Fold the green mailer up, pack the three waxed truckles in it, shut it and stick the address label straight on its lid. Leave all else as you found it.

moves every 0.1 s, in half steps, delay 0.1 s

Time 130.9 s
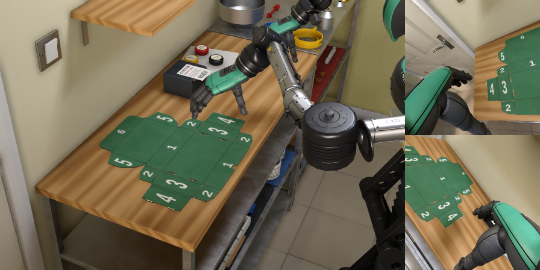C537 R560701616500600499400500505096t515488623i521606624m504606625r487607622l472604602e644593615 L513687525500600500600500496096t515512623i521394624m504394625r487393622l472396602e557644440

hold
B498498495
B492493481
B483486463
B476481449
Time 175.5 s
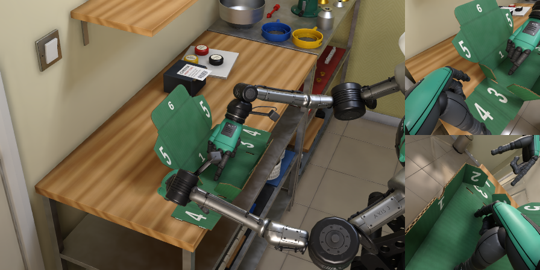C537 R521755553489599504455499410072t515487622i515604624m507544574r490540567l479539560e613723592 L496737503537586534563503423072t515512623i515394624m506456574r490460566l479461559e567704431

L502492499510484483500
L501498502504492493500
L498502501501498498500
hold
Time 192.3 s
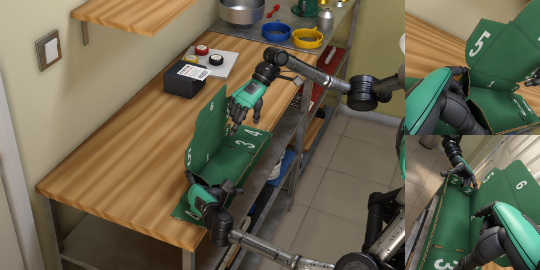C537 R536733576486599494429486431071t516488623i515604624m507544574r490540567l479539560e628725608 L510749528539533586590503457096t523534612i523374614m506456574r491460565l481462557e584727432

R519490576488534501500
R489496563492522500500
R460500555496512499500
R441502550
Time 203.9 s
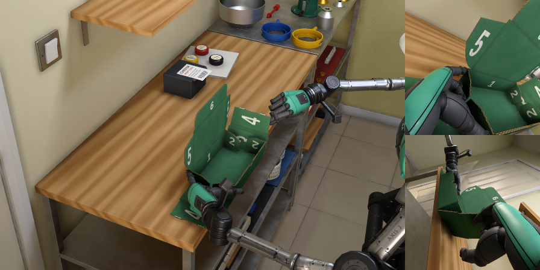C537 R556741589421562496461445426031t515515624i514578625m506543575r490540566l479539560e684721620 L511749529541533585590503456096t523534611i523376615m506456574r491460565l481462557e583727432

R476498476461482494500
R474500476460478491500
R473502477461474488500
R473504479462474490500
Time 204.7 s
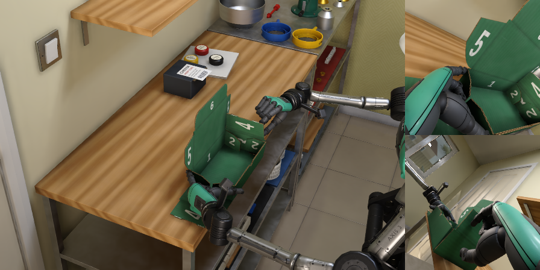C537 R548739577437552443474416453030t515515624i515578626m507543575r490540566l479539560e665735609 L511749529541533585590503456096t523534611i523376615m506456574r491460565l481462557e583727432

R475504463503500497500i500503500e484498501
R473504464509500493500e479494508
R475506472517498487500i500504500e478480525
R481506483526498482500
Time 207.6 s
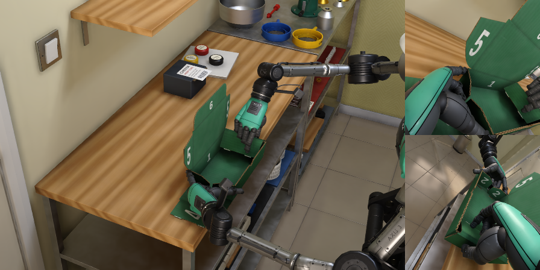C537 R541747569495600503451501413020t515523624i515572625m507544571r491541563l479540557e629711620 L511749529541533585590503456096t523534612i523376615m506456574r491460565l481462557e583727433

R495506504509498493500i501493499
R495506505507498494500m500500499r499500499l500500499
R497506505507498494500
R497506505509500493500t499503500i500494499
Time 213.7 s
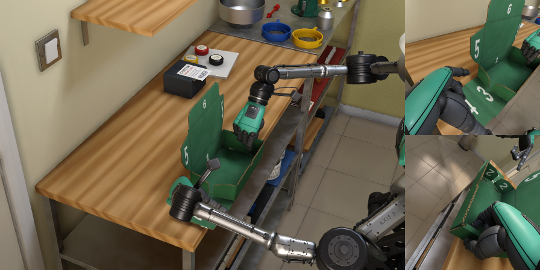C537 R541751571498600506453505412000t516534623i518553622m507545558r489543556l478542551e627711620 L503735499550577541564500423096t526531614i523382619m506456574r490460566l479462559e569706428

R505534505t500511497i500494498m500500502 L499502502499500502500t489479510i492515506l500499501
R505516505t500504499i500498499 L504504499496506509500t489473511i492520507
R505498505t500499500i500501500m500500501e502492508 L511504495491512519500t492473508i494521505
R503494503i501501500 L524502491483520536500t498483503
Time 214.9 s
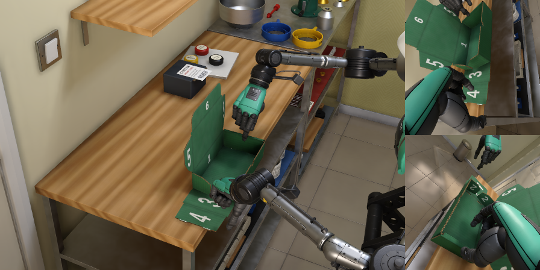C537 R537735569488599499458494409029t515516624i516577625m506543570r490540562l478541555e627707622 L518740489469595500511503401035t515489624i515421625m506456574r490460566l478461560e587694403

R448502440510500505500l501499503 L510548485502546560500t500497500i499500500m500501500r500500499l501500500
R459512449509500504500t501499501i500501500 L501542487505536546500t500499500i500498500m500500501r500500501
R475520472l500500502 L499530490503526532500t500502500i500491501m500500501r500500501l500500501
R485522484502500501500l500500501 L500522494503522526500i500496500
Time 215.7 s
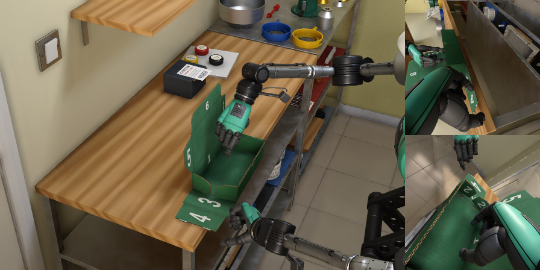C537 R525741556485599507459500409033t515514625i515579626m506544574r490540566l478539560e614707611 L519753485426562526466498406030t515484624i515421625m506456574r490460566l479461560e596684396

R499522498 L493542498502514520500e521570507
L494546500501506510500e519566509
L496530501499502504500e509542510
hold
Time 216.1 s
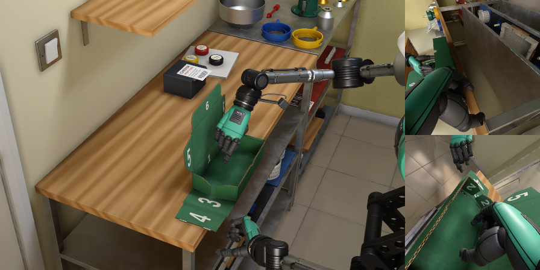C537 R525745555484599507458500409033t515514625i515579626m506544574r490540566l478539560e615709610 L517762485422553533459495409030t515484624i515421625m506456574r490460566l479461560e599697397

hold
hold
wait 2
R504498499 L504498499
R506496498
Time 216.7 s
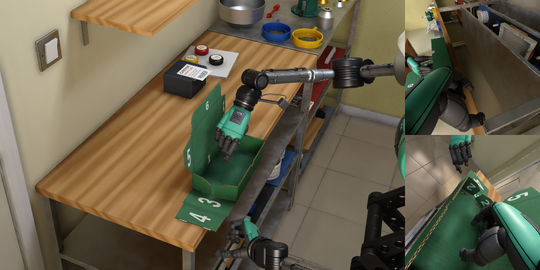C537 R525745555484599507458500409033t515514625i515579626m506544574r490540566l478539560e615709610 L517763485422553533459494409030t515484624i515421625m506456574r490460566l479461560e600699397

L503498497
hold
hold
hold
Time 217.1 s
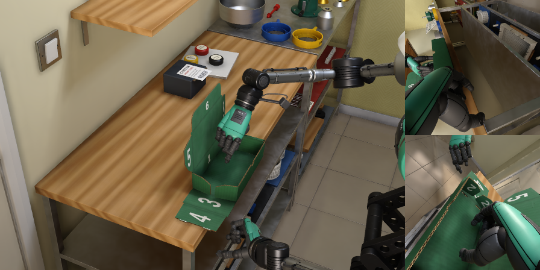C537 R526744555484599507458500409033t515514625i515579626m506544574r490540566l478539560e615709610 L518762485421553533459494409030t515484624i515421625m506456574r490460566l479461560e600698397

R499520498t500495500i500505500 L501500502
R501540496t500490500i500511500 L499500502
R501548496t500485500i500515500 L483500507
R501546498500498500500t500487500i500513500 L468500511
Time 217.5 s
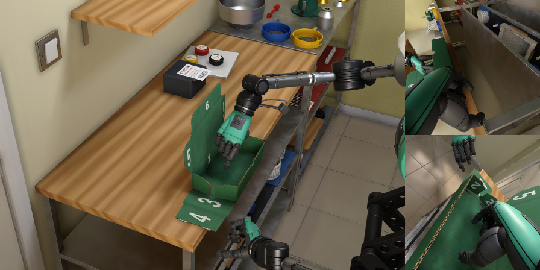C537 R526750555484599507458500409043t515507625i515587626m506544574r490540566l478539560e616710610 L517762485422553533459494409030t515484624i515421625m506456574r490460566l479461560e600698397

R501542498 L460496513499502498500
R500534500 L462490513501502498500
R502532506t500499500 L473474506505500496500
L483458499510500491500
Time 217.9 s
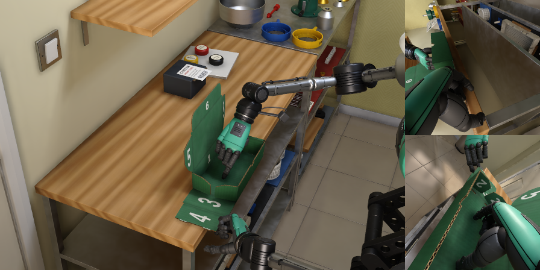C537 R526754553483598507459499409059t514496625i514596626m506544574r490540566l478539560e616713608 L510760487422553534458496409030t515484624i515421625m506456574r490460566l479461560e596703401

R500532508501500498500t501505501i501496501m500500499r500500499l500500499 L487450499515500485500
Rt502510501i502491501m500500497r500500497l501500497 L490450503520500482500e496486495
Rt502511502i502490502 L496454507526502480500
Rt502512502i502489502m500500497r500500497l501501497 L498458515527502480500
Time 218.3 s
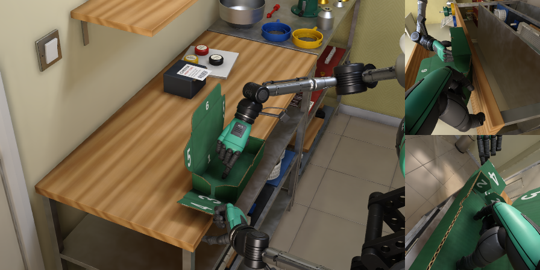C537 R526754553483598507458499409059t513496624i514596626m506544572r490540564l479539558e616713608 L509750488428557541458512410030t515484624i515422625m506456574r490460566l479461560e595700400

Rt502511501i502490501m500500497r500500497l501501498 L500464523527502478500e505528509
Rt502512501i502489501m500500497l500500498e502502501 L503470524526502476500i499500500e504540515
Rt502515501i502486501m500500497r500500497l500500498 L503478526523504473500e500540521
R500532508t502514502i502487502m500500497l500500498 L502484529521508471500
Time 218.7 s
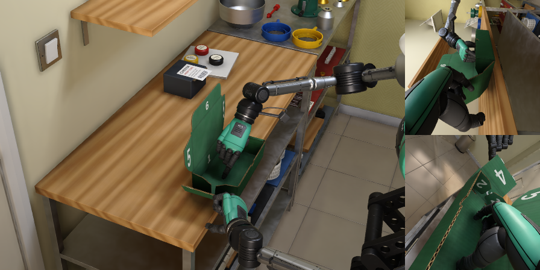C537 R526754553483598507459499409059t514496624i514597625m506544568r490540561l479540555e616713609 L511742492440559554461537416030t515484624i515423625m506456574r490460566l479461560e596705402

Rt501510501i501490501m500500497r500501497l500501498 L502488529520510469500
Rt501508501i501494501m500500497l500501498 L504492528520512469500i500498500
Rt502506501i502496501m500501499 L504496528518514470500e483538536
Rt502505501i502497501m500500501r500501500l500500501 L502498529518514470500
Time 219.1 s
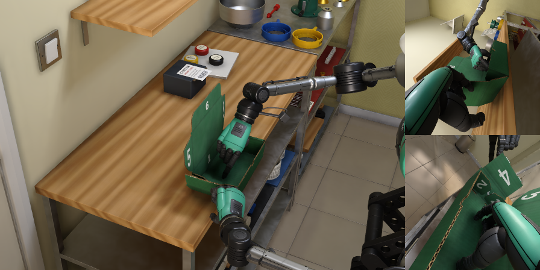C537 R526754553483598507459499409059t513496624i513596625m506544565r490541558l478541552e616712609 L513740499458561567465557426030t515484624i515423625m506457574r490460566l479461560e593712407

Rt502504501i502498501m500500503r500501502l501499502 L501500531517518466500i500498500
Rt502503501i502499501m500499504r500500503l501499503 L501500531517524464500
Rt502502500m500500504r500500503l501499503 L501502531515526465500e464530562
Rm500500503r500499503 L501502531513524467500i500498500
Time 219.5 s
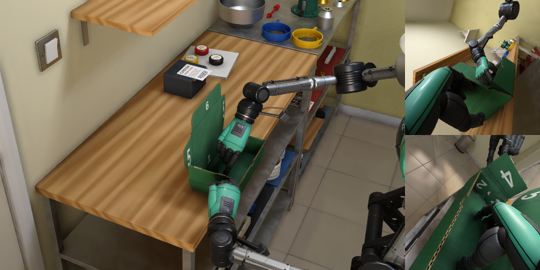C537 R526754554483598507458499409058t513496624i514596626m506544568r490541560l479540555e616712609 L515739505485559580471574440030t515484624i515422625m506456574r490460566l479461560e587719417

Rt501505501i501496501 L499502527511520472500
Rm500500499r499500500 L498504523509516479500e479514543
Rt501504501i501497500m500500499r500501499 L504504528507508488500e495520535
L510502537e505518519
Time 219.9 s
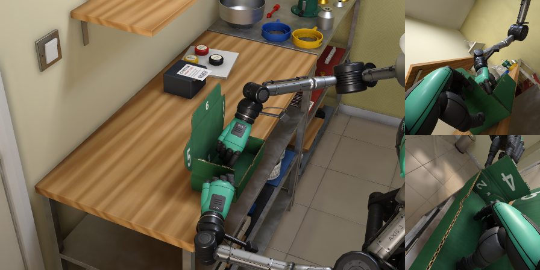C537 R526754553483598507459499409058t513496624i513596626m506544569r490541562l479540556e616712609 L517739511507552585478584450030t515484624i515422625m506456574r490460566l479461560e581723429

Rt502506501i502495501l500501499 L512502542496500501500i500498501
Ri502496501m500500499r500500499 L510502541488500503500
Rt502504501i502497501 L505504532479502506500
Rt502503501i502498501 L500506523471504508500
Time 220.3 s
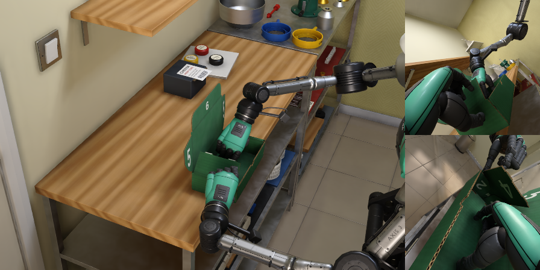C537 R526754553483598507459499409059t513496624i513596625m506544569r490541561l479540555e616712609 L521739519507556582477581446030t515484624i515421626m506456574r490460566l479461560e582725432

Ri502499501m500500501r500500501l500499501 L497508518467504509500
Rt502502500i502499500m500500502 L496510516465504508500
Rt502505501i502497501 L495514512465504508500
Rt502509501i502492501m500500499r500500499l501500499 L495516512465504508500i500501499
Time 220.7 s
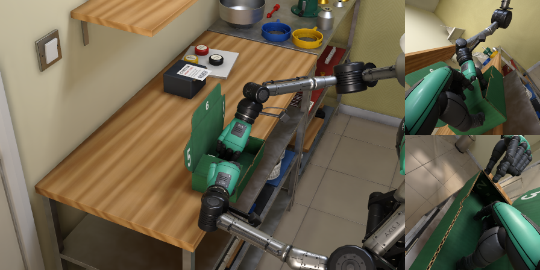C537 R526754554483598507458499409058t513496624i514596626m506544570r490541562l478540556e616712609 L521741521505575566470564429031t515484624i515419626m506456574r490460566l479461560e578721430

Rt502507501i502494501m500500497r500500497l501501498 L495514512464504506500
Rt502506501i502495501 L495512510464504506500i500503499
Rt502504501i502497501 L495512510464504506500e473468506
Rm500500501r500500501 L495510510464502506500i500503500
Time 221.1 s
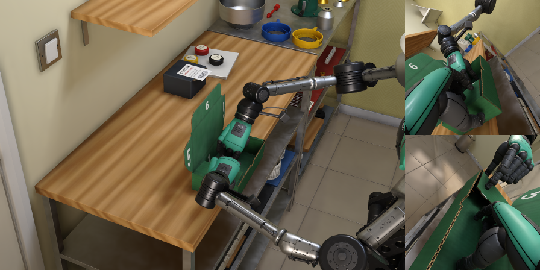C537 R526754554483598507458499409058t513496624i514596625m506544567r490541560l479540554e616712609 L521744522503590544464542417031t515484624i515420625m506456574r490460566l479461560e573715431

Rt502503501i502498501m500500502l500500501 L492510509464502506500
Rt502502500i502499500r500500502l500499502 L491510507466502505500i500502500
Rt502503500i502498500m500500502 L491508507468502505500
Rt502506501i502495501m500500501 L493508504474500505500
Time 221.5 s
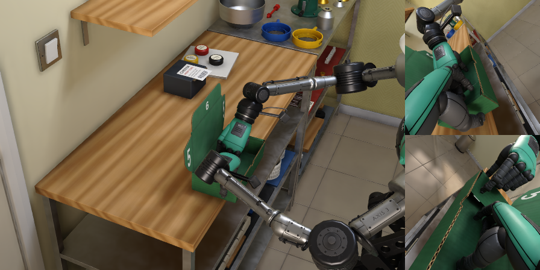C537 R526754554483598507458499409058t513497624i514596625m506544569r490541561l479540555e616712609 L520745523499598520462518409030t515484624i515422625m506456574r490460566l479461560e567709434

Rt502504501i502496501m500500499 L492508502484500502500
Rt502503501i502497501m500500499
Ri502498501 Li500502501
Rt502502501m500500501r500500501
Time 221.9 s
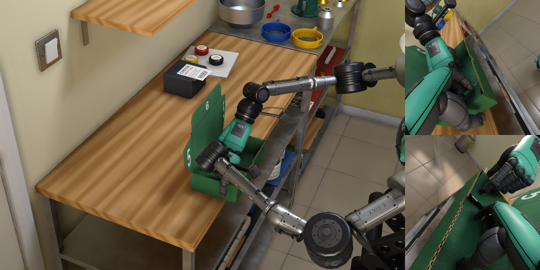C537 R526754554483598507458499409059t513496624i514596625m506544569r490541562l479539556e616712609 L520745523497599511461509408030t515484624i515422625m506456574r490460566l479461560e565707437

Ri502499500m500500502l500500501
Rt502501500r500500502 Li499501500
Rt502503501i502498501 L494506502500500500500t500497500
Rr499500500 L494506502498500501500t500495500
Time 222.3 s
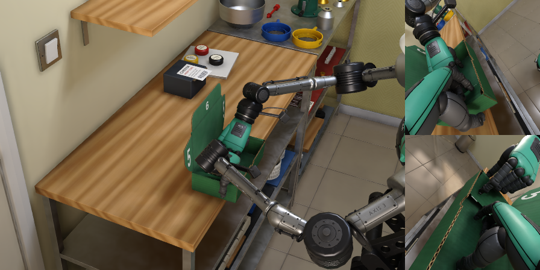C537 R526754554483598507458499409059t513496624i514596625m506544571r491541563l479539557e616712609 L520745523497599511461509408030t515484624i515422626m506456574r490460566l479461560e565707437

Rt502502501 L494508500496500501500i500501500
Rt502503500 L494508500494502502500t500496500
Rt502507501i502493501m500500499r500500499l501500499 L494508500492502502500t500497500
Rt502512501i502489501m500500497r500500497l501501498 L493508498490500501500t499497500
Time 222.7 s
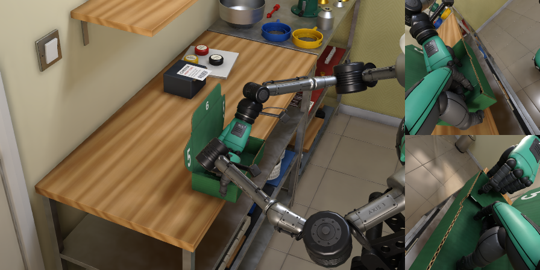C537 R526754554483598507458499409058t513497624i514596626m506544571r490541563l478539557e616712609 L520746522496600507460505408025t515479624i515422626m506456574r490460566l479461560e565706438

L493508498490500501500t499497500
Rt502510501i502491501m500500497r500500497l500501498 L493508498490502501500t499497500
Rt502508501i502493501m500500497r500501497l500500498 L493508498490502503500t500497500i500501500
Rt502506501i502495501l500501498 L493508498490502503500t500497500
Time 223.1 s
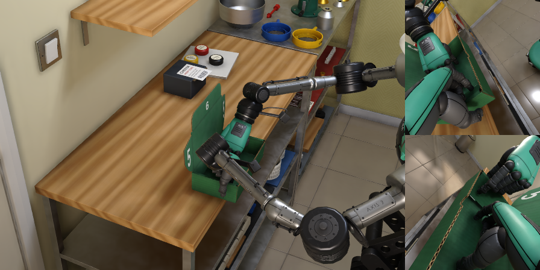C537 R526754554483598507458499409058t513497624i514596625m506544567r490541560l479541554e616712609 L519746522494600500460498409022t515476624i515421626m506456574r490460566l479461560e563705439

Rt502504501i502496501m500501500r500501500 L494508500490502501500t500497500i500501500
Rt502503501i502497501m500500502r500500502l500500501 L494508500490502501500t500497500i500501500
Ri502498501m500500503r500499503l501499502 L494508500492502502500t500497500
Rt502502501m500499503r500499503l501499503 L493508498492500502500t500497500
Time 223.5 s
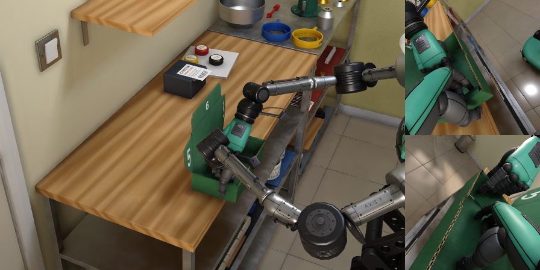C537 R526754554483598507458499409059t513496624i514596625m506544567r490542560l478541554e616712609 L519747521492599493458490410019t515472624i515420626m506456574r490460566l479461560e562704441

Ri502499500m500500503 L493508498492500502500t500497500i500501500
Rt502501500m500500503r500500502l500499502 L496506499t500497500
Rt502504501i502497501m500500501 Li500501500
Rt502504500 Lt500498500
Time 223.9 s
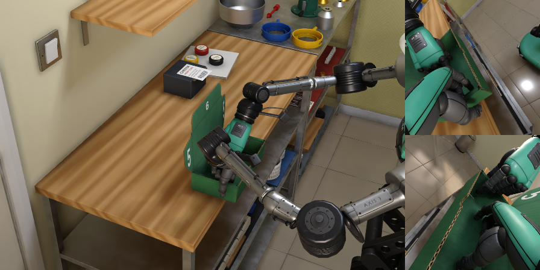C537 R526754554483598507458500409059t513496624i514596625m506544571r490541563l479540556e616712609 L519747520490599489459486410016t515469624i514420626m506456574r490460566l479461560e562703442

Rt501503500i501498501r500500499 Lt500498500
Ri501499500 Lt500497500i501501500
Rt502502501r500499500 Li501500500
Rm500500501r500500501 Lt500497500
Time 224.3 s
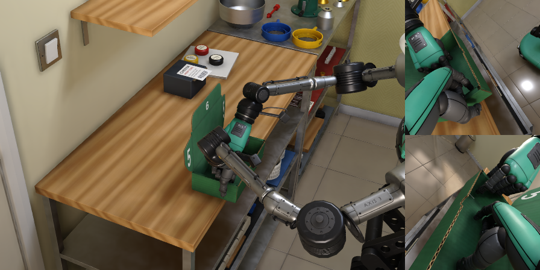C537 R526754554483598507458499409059t513496624i513597625m506544570r490541562l478539557e616712609 L519747520490599489459486410013t515466624i515419626m506456574r490460566l479461560e562704442

Rt502501501
Rr500500501l500500501 Lt500498500i500501500
Ri502500501m500500501 Lt500497500i500501500
Rr500500501 Li500501500
Rm500500501
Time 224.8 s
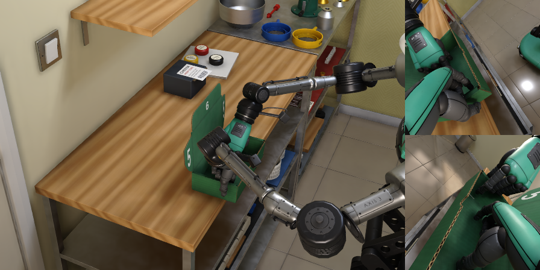C537 R526754553483598507458499409058t513496625i513596625m506543571r490540564l478539558e616712609 L519747520491599490459487410011t515463624i515418625m506456574r490460566l479461560e562704442

Rt502503500i502498500 Lt499497500i500501500
Rt502508501i502493501m500500498r500500498l501501499
Rt502509501i502492501m500500497r500500497l501501497 Lt500497500
Rt502507501i502494501m500500497 Lt500497500i500501500
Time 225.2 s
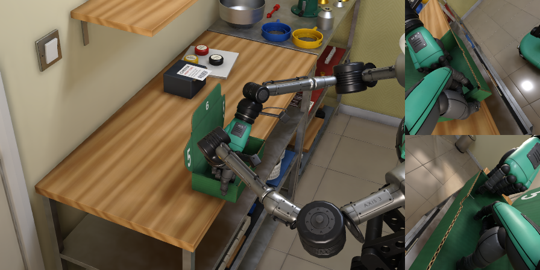C537 R526754554483598507458499409058t513496624i514596625m506543572r490541564l478539558e616712609 L519747520491599490459487410008t515460624i515418625m506456574r490460566l479461560e562704442

Rt502505501i502496501m500500497r500500497l500500498 Lt501495498i501508500m500500499r500500499l500500499
Rt502504501i502497501r500501499 Lm500500498r500500498
Rt502503501i502498501m500500499 Lt501495498i501509500l500500498
Rm500500502r500500501l500500501 Lt501494498i501508499m500500498r500500498
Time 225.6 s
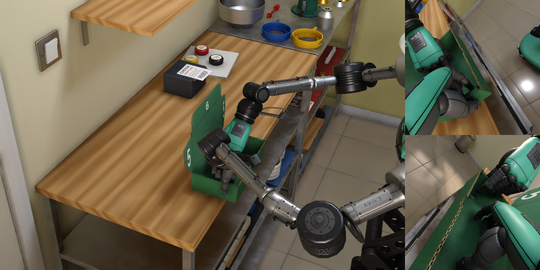C537 R526754554483598507458499409058t513496624i514596625m506544568r490541560l479540555e616712609 L519747520491599490459486410004t515457624i515420626m506456573r490460565l479461559e562704442

Rt501502500i501499500r500500502l500500502 Lt501493498i501509499m500500498r500499498l500499498
Rm500500503 Lt501492497i501509499m500500498r500499498
Rr500500502 Lt501490497i501510499m500500498
Lt501489496i501511498r500500499l501500499
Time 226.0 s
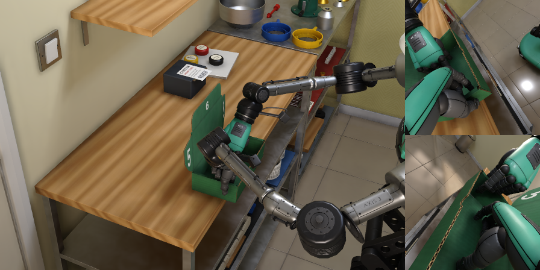C537 R526754554483598507458499409059t513496624i513596625m506543570r490541562l478540557e616712609 L519748520491599489459486410001t515456623i515423625m506456570r490459563l478460557e562704442

Rt502502501m500500501l501500501 L493504504t501488496i501513498m500500499r500500499
Ri502500501 L493506504t501487495i501514498m500500499
Rm500500501r500499501 Lt501485494i501515498r500500499l500500499
Rt502501500 Lt501484493i501516497m500500499r500500499
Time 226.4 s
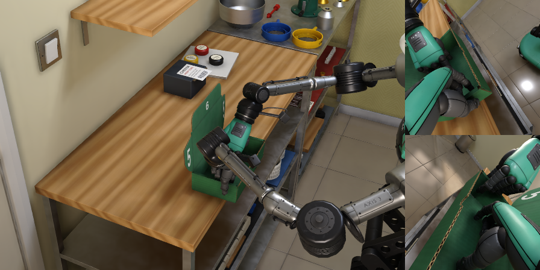C537 R526754554483598507458499409058t513496624i513596625m506543572r490541563l479540557e616712609 L518748520491599489458486410001t516456624i515424625m506456569r490459562l479460556e562704442

Rl500499501
Rt502503500i502498500 L492506502499500498500t501482492i502518496m500500499r500499499
Rt502502501i502499500 L492504500505500496500
Rl500500499 L491504498516500491500t501480491i502520496m500500499r500499499l500499499
L491504496525500487500t502479491i502520496m500500499r500500499
